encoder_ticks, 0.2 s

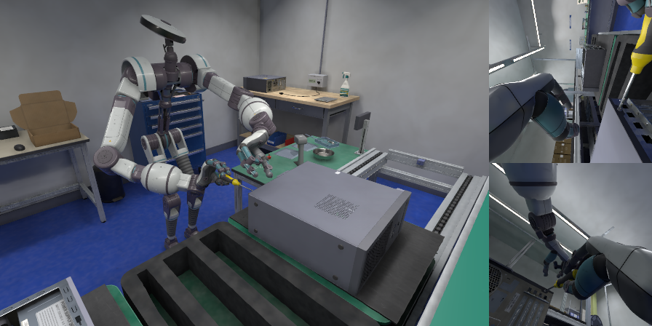R joints 52 38 -53 88 86 64 -49, 850 -246 1010, 99 -11 4, -4 -5 100, 14, tips 21 40 153, 34 73 154, 8 75 154. L joints 99 -4 -72 35 -55 20 65, 1054 -262 1109, 83 -28 -48, 13 94 -32, 24, tips 21 -27 153, 22 -89 155, 9 -54 93. Torso joints 494. Base. Camera 1582 -840 1496, -66 63 -41, 69 72 -1
2638,2478,1441,3046,3029,2777,1491,14,21,40,153,34,73,154,8,75,154,3170,2008,1223,2443,1422,2273,2789,24,21,-27,153,22,-89,155,9,-54,93,494,0,0,2048

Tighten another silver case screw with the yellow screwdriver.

2617,2431,1488,3050,3092,2807,1547,1,24,59,147,32,62,150,8,68,152,3169,2006,1226,2439,1423,2275,2785,24,21,-28,153,22,-89,155,9,-54,93,494,0,0,2048
